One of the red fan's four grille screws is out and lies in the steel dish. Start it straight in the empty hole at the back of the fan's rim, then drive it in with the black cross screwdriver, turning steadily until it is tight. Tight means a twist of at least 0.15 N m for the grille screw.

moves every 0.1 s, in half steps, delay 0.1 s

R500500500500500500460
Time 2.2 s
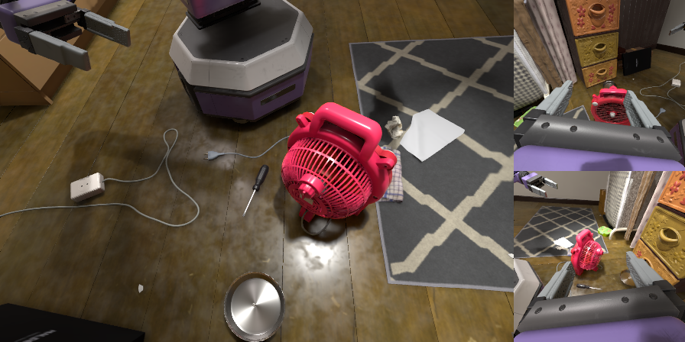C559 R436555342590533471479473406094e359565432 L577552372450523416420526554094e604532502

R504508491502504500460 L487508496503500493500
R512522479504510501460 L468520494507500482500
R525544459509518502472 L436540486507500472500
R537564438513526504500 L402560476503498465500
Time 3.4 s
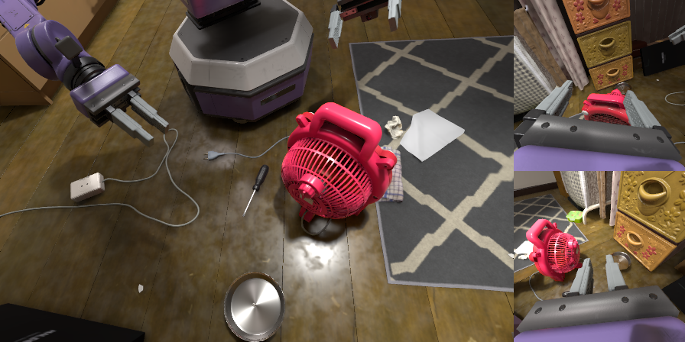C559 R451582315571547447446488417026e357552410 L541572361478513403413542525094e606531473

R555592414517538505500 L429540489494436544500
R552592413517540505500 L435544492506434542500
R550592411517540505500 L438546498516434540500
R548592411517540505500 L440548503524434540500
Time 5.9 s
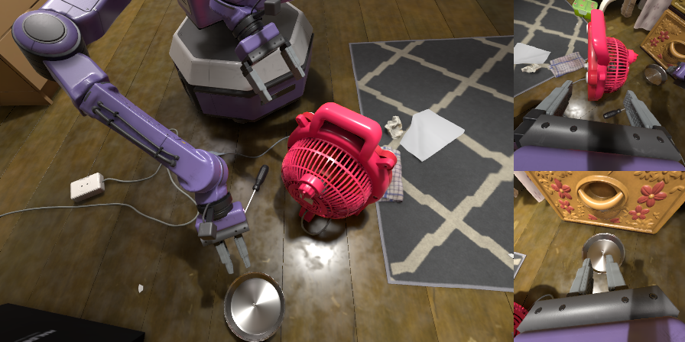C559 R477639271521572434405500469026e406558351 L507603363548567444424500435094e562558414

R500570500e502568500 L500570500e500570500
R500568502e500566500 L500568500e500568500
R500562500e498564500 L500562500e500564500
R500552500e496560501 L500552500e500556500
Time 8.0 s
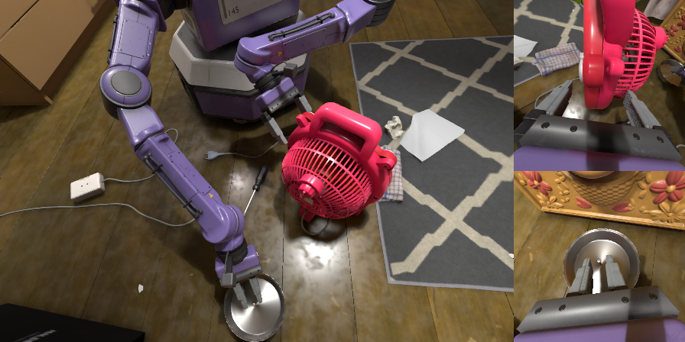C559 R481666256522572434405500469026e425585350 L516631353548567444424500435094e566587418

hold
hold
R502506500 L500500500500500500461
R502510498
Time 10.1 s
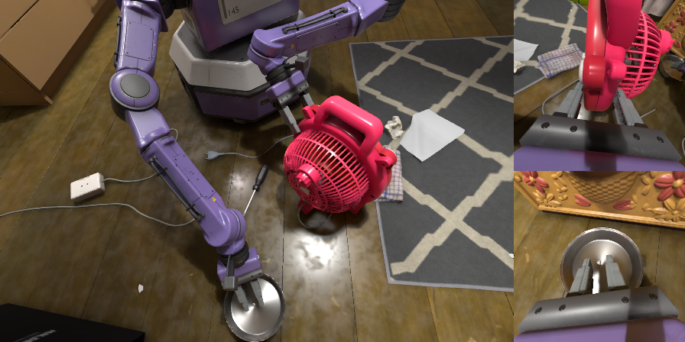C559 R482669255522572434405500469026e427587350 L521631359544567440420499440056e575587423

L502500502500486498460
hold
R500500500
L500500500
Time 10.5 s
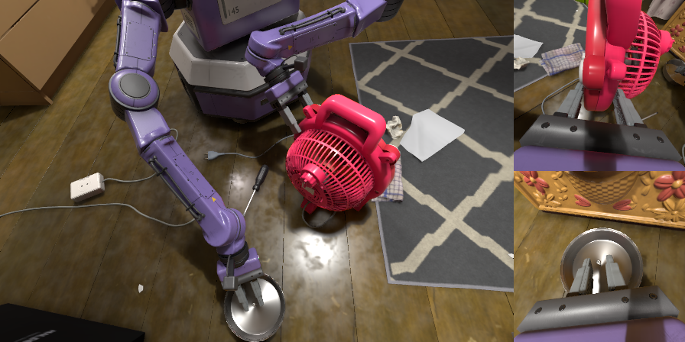C559 R481668255522572434405500469026e427587350 L522631359547567443423499436056e573586422

hold
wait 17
R500484500
R498468502
R499446516500500492500
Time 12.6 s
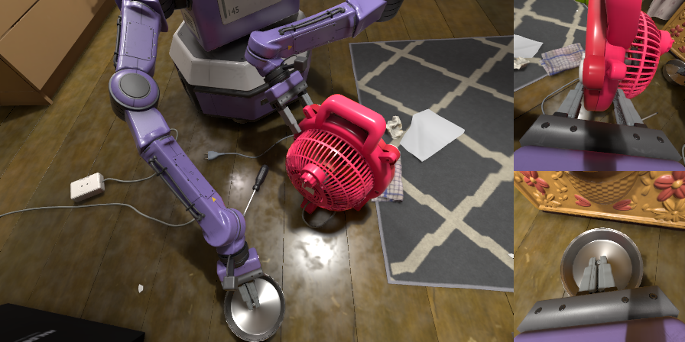C559 R481668255521572434405500469006e426586350 L521631359547567443423499436056e573586422

R499434535503498483500
R496432564506494468500
R495436589510492457500
R494444615516488444500
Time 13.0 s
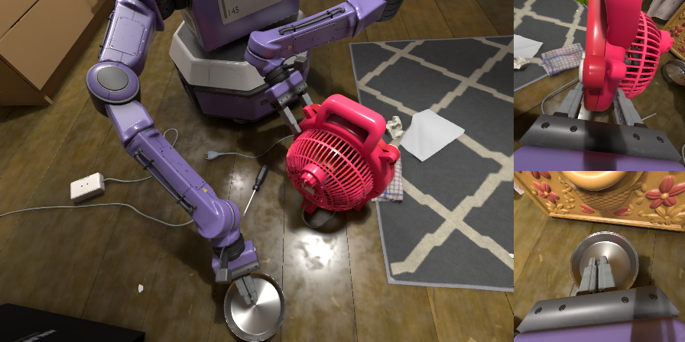C559 R481659260529571435406509468006e412579350 L521631359547567443423499436056e573586422

R493448634520488435500
R492452648523486430500
R490454651525484430500
R491460636525484438500
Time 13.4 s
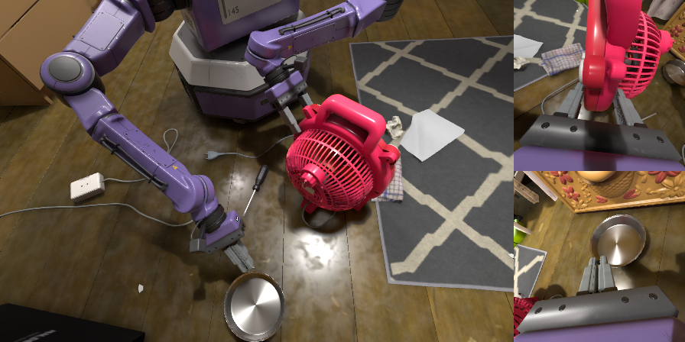C559 R480652276550565443414537466006e395578356 L521631359547567443423499436056e573586422

R493466613521486449500
R496472594518488458500
R494478587519488462500e477444517 Le497498496
R495474599524486457500e477446519 Le497498496
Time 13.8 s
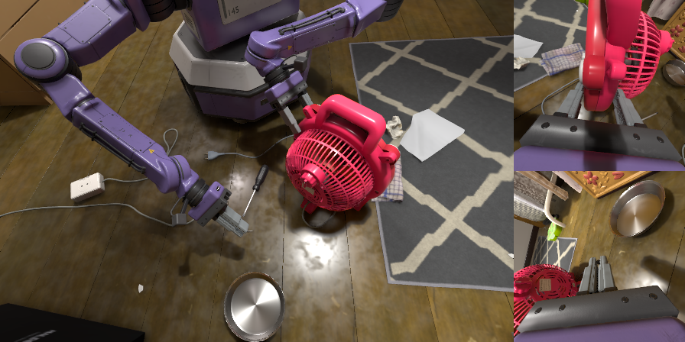C559 R478646295571553454430563465006e382574364 L521631359547567443423499436056e573586422

R496468619531482451500
R512464634538476444500
R531462641542472441500
R555462636544468443500
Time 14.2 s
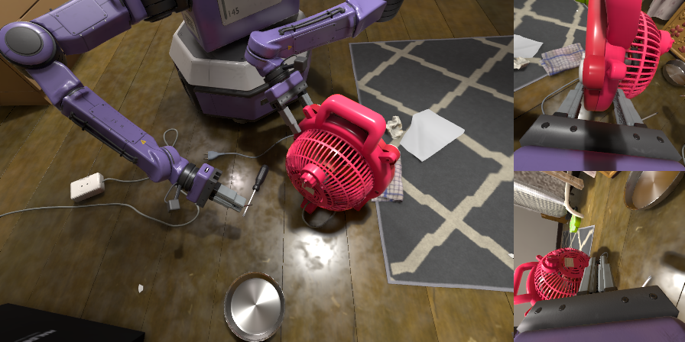C559 R478642311585540466450581470006e378568368 L521631359547567443423499436056e573586421

R575462626544466445500
R589464613543466449500
R593468600540468454500
R581472580534472463500
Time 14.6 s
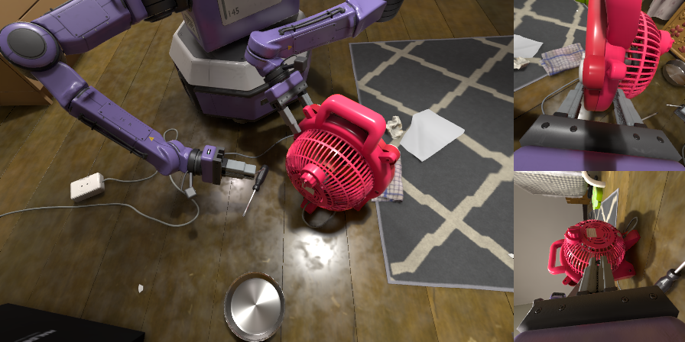C559 R489636332598516491483598487006e384568363 L521631359548567443423499436056e573586421

R563478561525478471500
R540486539517486482500
hold
hold
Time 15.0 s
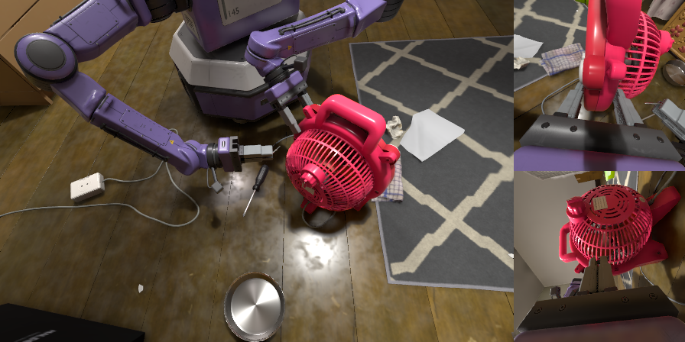C559 R499633341600502503498600499006e390570359 L521631359548567443423499436056e573586421

hold
hold
hold
hold
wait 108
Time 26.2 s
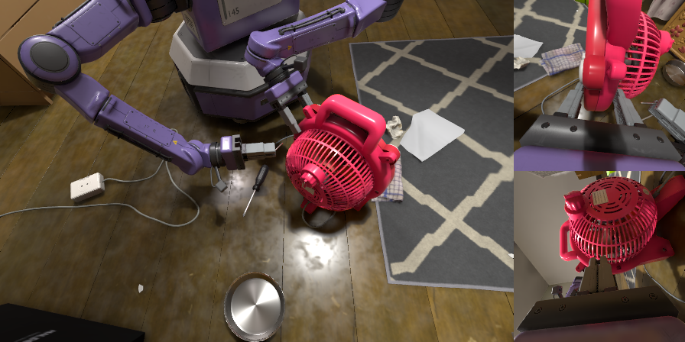C559 R500632342600501504499600501006e391570358 L521631359548567443424499436056e573586421

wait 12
R505512505
R512524510
R522540520
R530550527
R535550534
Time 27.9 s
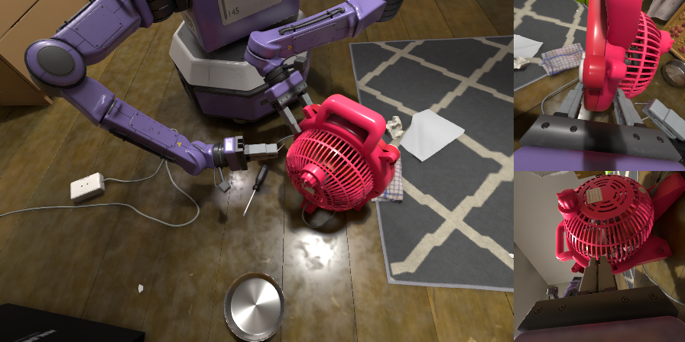C559 R502637344600500504500600501006e395573356 L521631359548567443424499436056e573586421

R537542536
R535530536
R533518532
R525510526
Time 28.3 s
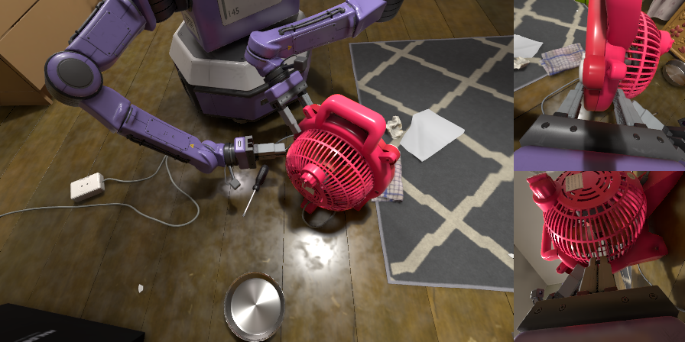C559 R507642349600500504500600501006e399577354 L521631359548567443424499436056e573586421

R518504519
R510502512
hold
hold
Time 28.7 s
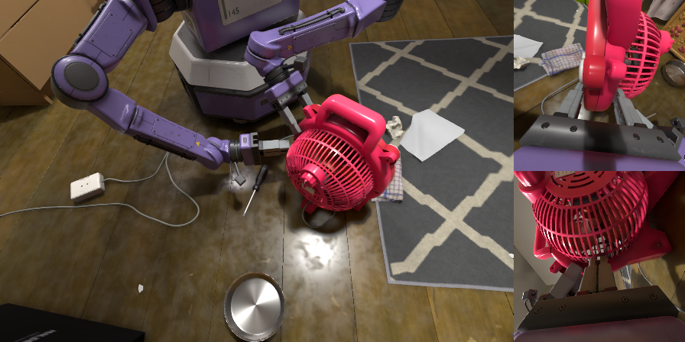C559 R510643352600500504500600501006e401578354 L521631359548567443424499436056e573586421

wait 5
R502498502
R505498503
R507498507
R510500508
R510500512
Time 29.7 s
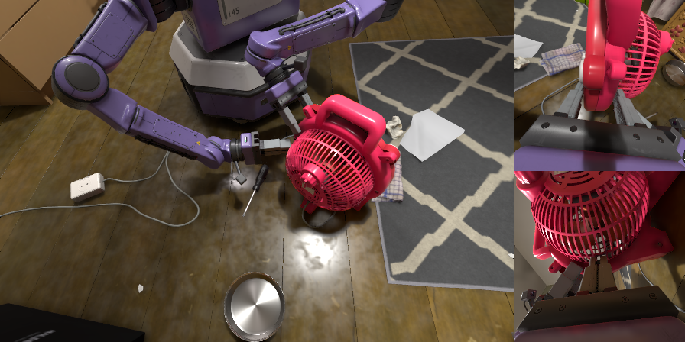C559 R510643352600501504499600501006e401578353 L521631359548567443424499436056e573586421

R500500500 L500500500500500500500
hold
hold
hold
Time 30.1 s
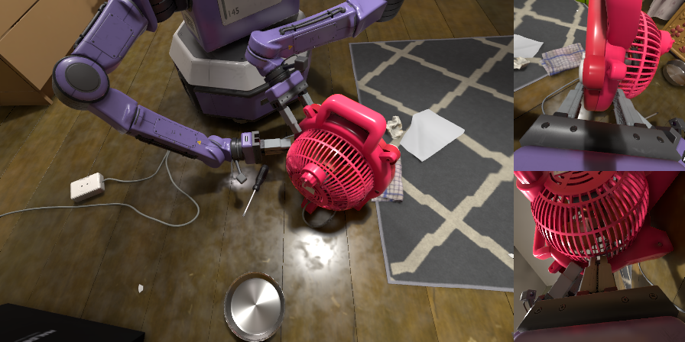C559 R511643352600500504500600501006e402579353 L522631359548567443424499435056e573586422

hold
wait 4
R498502498
R495504497500500498500
hold
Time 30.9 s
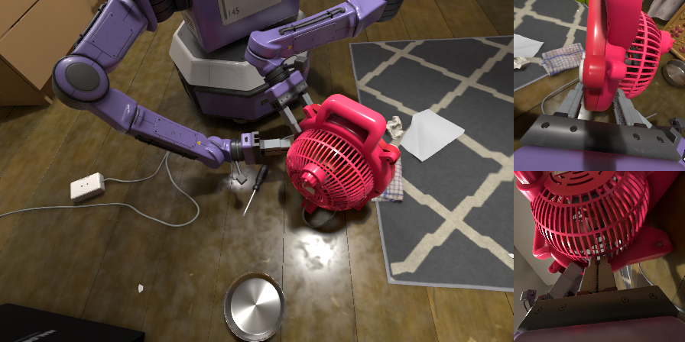C559 R510643352600500504500600501006e402579353 L522631359548567443424499435056e573586421

hold
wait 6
R502498502
R505498505
R508498509
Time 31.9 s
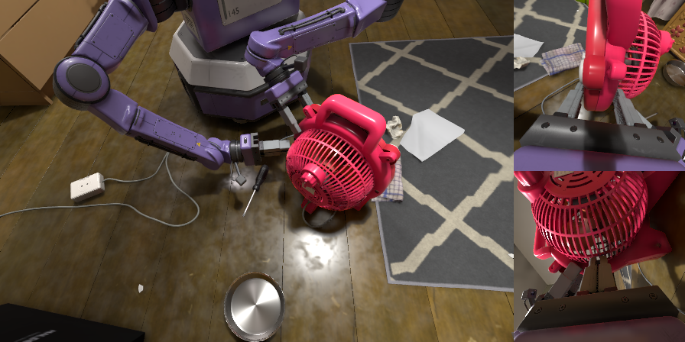C559 R510643352600500504500600501006e402579354 L522631359548567443424499435056e573586421

R510500510
R510500512
R500500500 L500500500500500500500
hold
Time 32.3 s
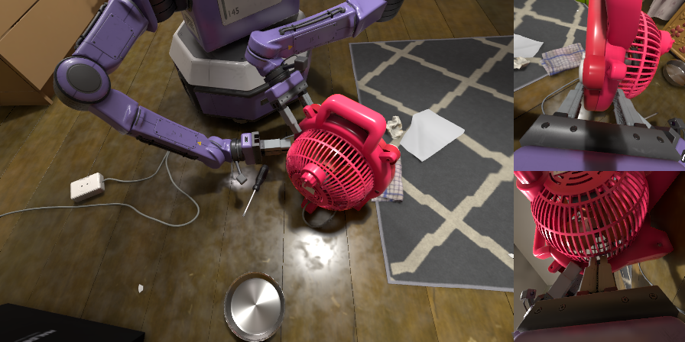C559 R511643352600500503500600501006e402579354 L522631359547567443424499436056e573586422

R498500498
hold
hold
hold
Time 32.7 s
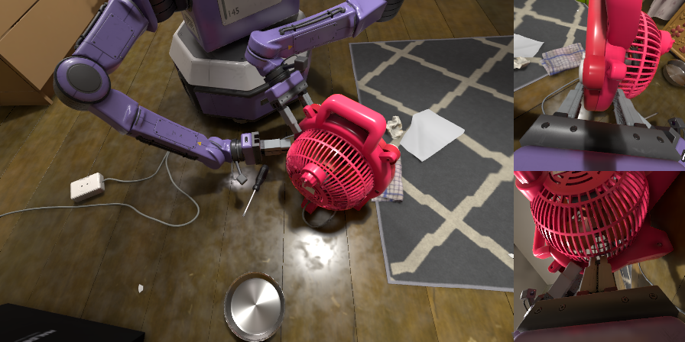C559 R510643352600500504500600501006e402579353 L522631359548567443424499435056e573586422

hold
hold
hold
R498498498
R495494495
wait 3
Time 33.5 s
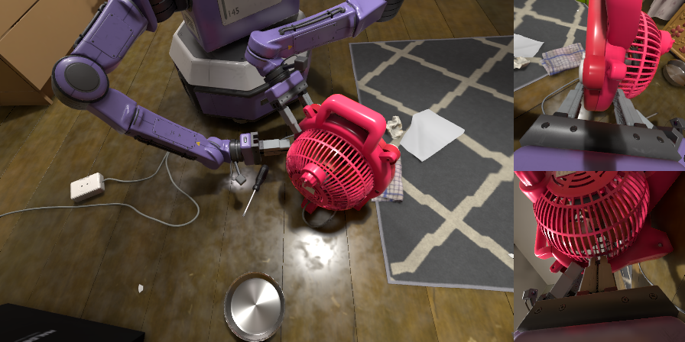C559 R510643352600500504500600501006e401579354 L522631359548567443424499435056e573586422

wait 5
R503500504
R505500507
R510500508
R510500510
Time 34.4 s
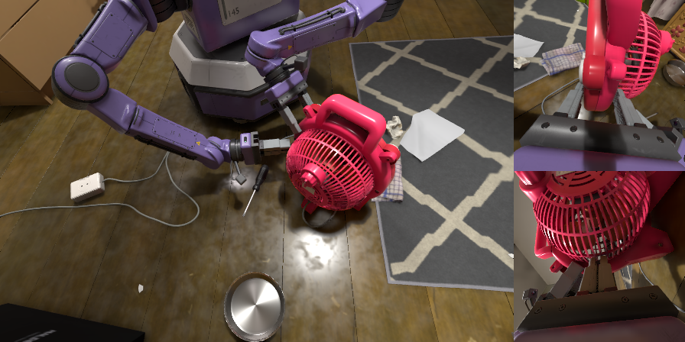C559 R510643352600500504500600501006e401579354 L522631359548567443424499435056e573586421

R512500510
R500500500
hold
hold
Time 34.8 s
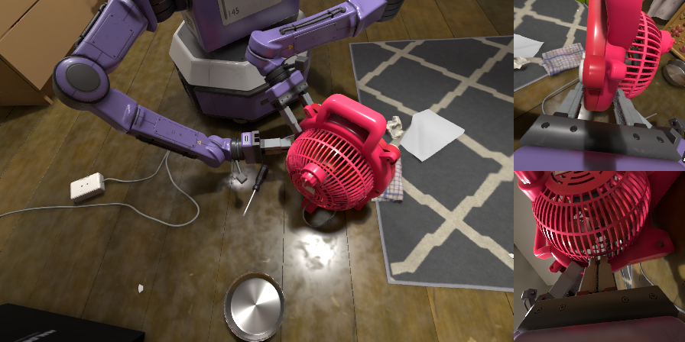C559 R511643353600500503500600501006e401579354 L522631359547567443424499435056e573586422

hold
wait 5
R499500496500500502500
R497500493 L500500500
hold
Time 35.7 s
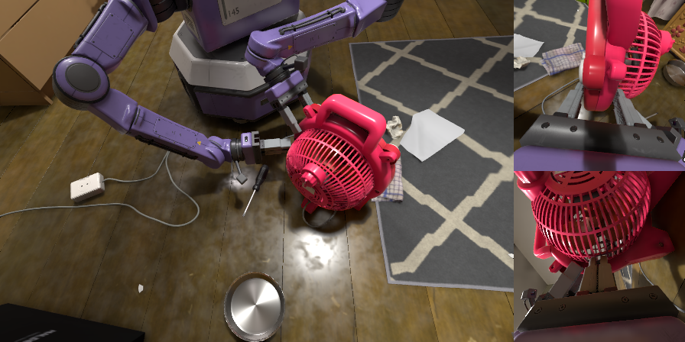C559 R511643352600500504500600501006e401579354 L522631359548567443424499435056e573586422

hold
R500500498
hold
hold
hold
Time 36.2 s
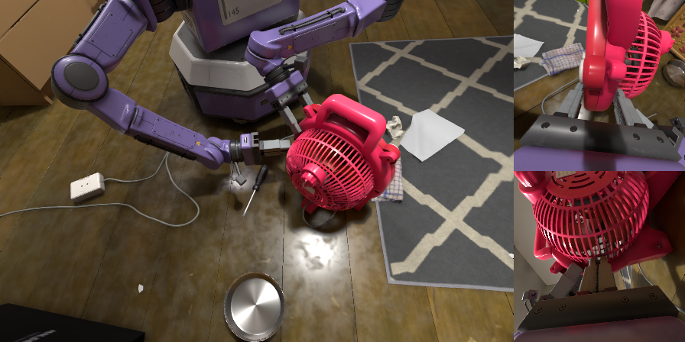C559 R510643351600501504499600501006e401578354 L522631359548567443424499435056e573586421

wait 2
R502500502
R505500503
R507500507
R510500510
R512500512
R512500512
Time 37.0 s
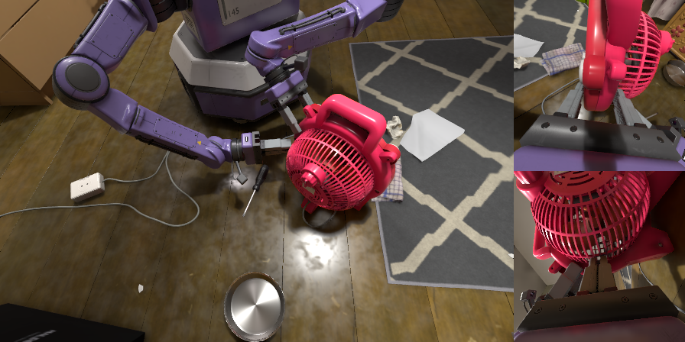C559 R511643352600500504500600501006e402579353 L522631359548567443424499435056e573586422

R500500500
hold
hold
hold
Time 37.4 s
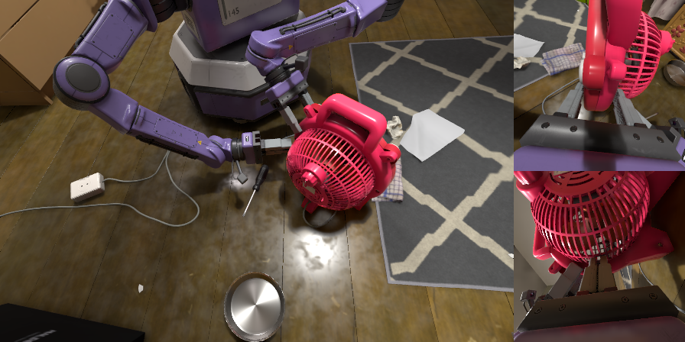C559 R511643352600500504500600501006e402579353 L522631360548567443424499435055e573586422

hold
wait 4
R495498497
R491498496
R489500498
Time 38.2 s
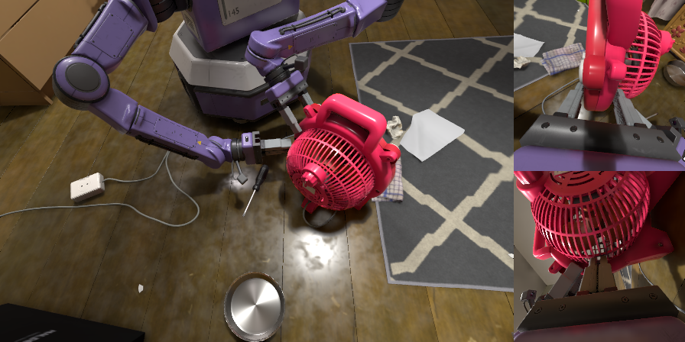C559 R511643352600500504499600501006e402579353 L522631360548567443424499435055e573586422

R492500500
hold
hold
R500500500
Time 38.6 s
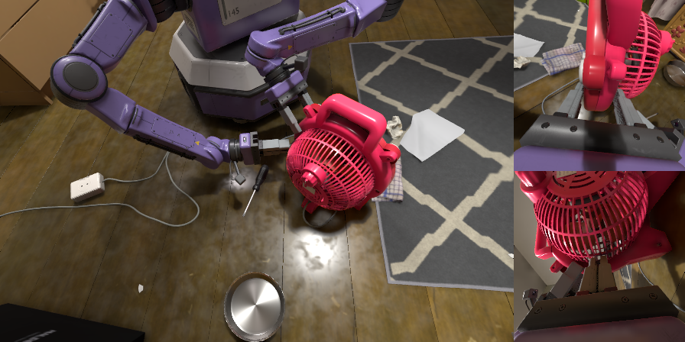C559 R509643352600500504500600501006e401578354 L522631359548567443424499435055e573586422

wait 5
R502500502
R505500505
R508500509
R510500510
R510500510
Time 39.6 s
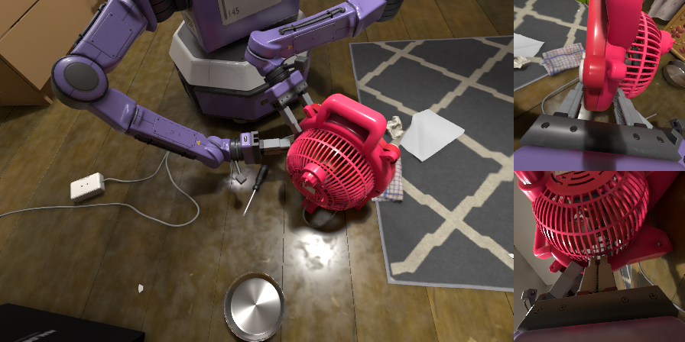C559 R510643353600500504499600501006e401579354 L522631359548567443424499435055e573586421

R512498512
R512498512
R512498512500500498500
R512498512
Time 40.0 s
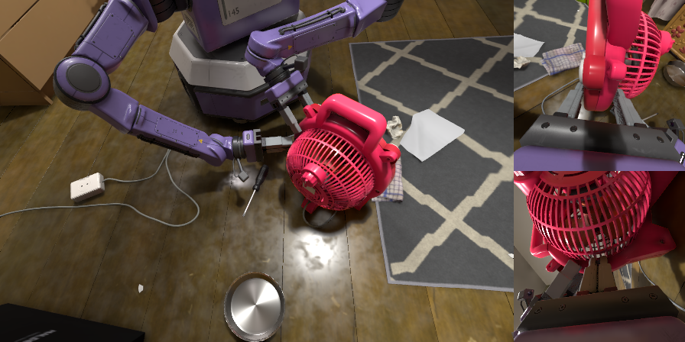C559 R512643354600501504499600501006e402579353 L522631359548567443424499435055e573586421

hold
hold
hold
R500500500 L500500500500500500500
hold
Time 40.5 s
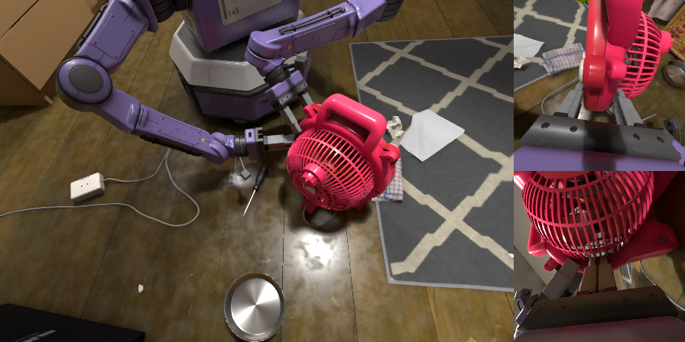C559 R513643356600500504500600501006e403580353 L522631359548567443424499435055e573586421

hold
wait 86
R500500500500500500513 L500500500500500500525
hold
hold
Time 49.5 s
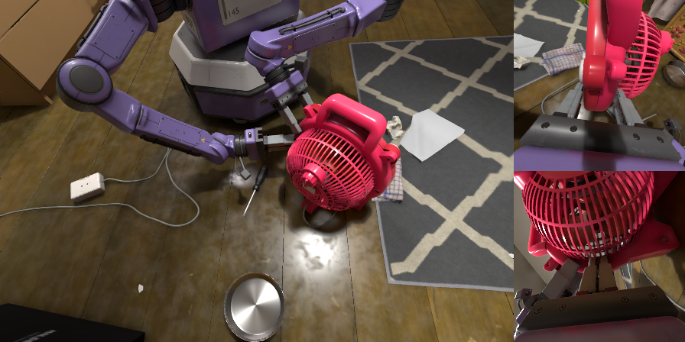C559 R513643356600500504500600501019e403580353 L522631359548567443424499435070e573586422

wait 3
L500498500
R484498499 L490486512
R463498499 L479468527
R445502498502492510500 L464446546500508500500
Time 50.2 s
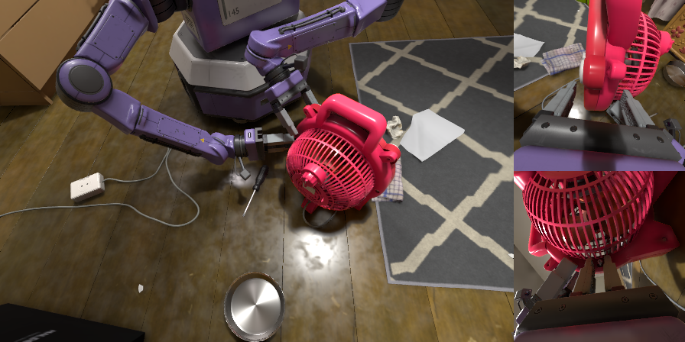C559 R512643356600500504500600501019e402580353 L521630360548567443424499435080e573586421

R439510500504484522500 L458432555502516500500
R445516500507476537500 L462432554504532499500
R453522501507472549500 L475440548504544499500
R463526497503474560500 L487452537504558499500
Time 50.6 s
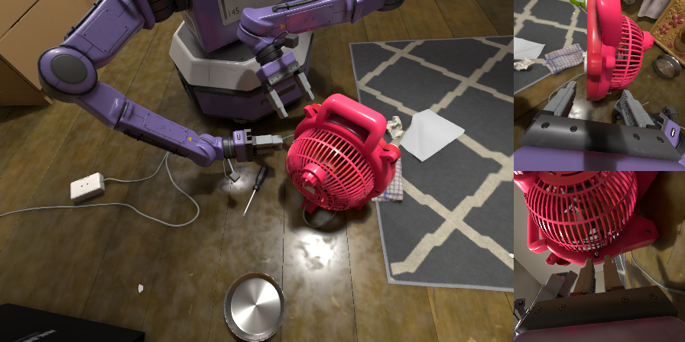C559 R504644356599511512489599503019e397574355 L515621368542567439418499442080e573579420

R468530494497478568500 L497460527504566499500
R469534488487486570500 L501464524506572499500
R468534482474494568500 L504468522506574499500
R466534474463506560500 L505468524506576499500
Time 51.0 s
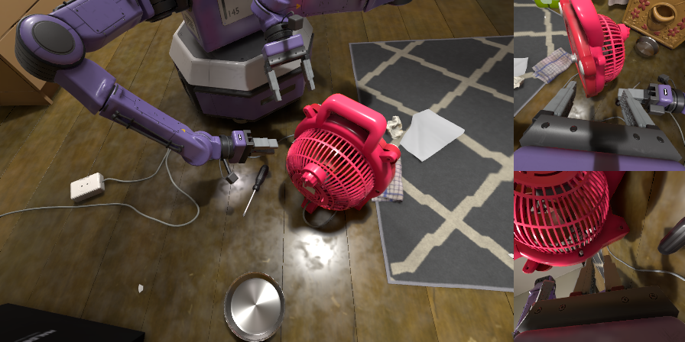C559 R499649355588542522457590498019e401560354 L515615372520569431404501473080e583581428

R468532472455514549500 L505468524504576501500e569546605
R473530477450520538500 L505470526504572501500
R475526478450524526500e365626552 L505472524504568501500
R473524475449532520500 L505474524504564499500
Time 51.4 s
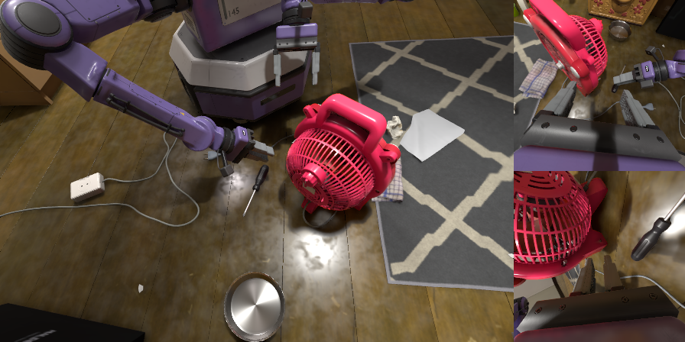C559 R495654352575566504436575483019e399554356 L515610376493571430401501512080e595587443

R466520462448540516500 L505474524504566499500
R464518452448550514500e454586535 L505474526504566501500
R473514452450556514500 L507472525504566501500
R485512464454560515500 L507474525504562501500
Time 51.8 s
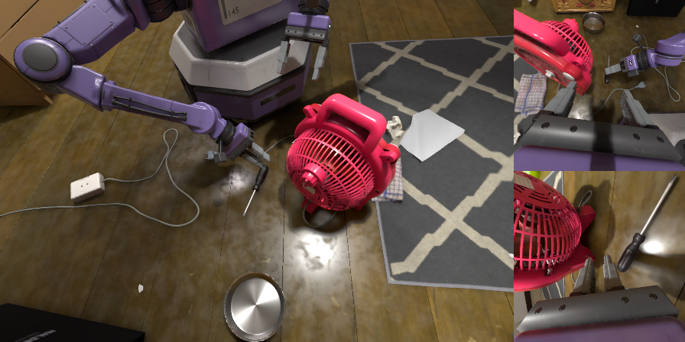C559 R491658348566570474425562478019e383574364 L516606379471573439410502545080e600588455

R493514475463562521500 L504478522504550501500
R497516484473564530500 L503484518502538502500
R494520491483562538500 L502490512502524500500
R493522497493560546500
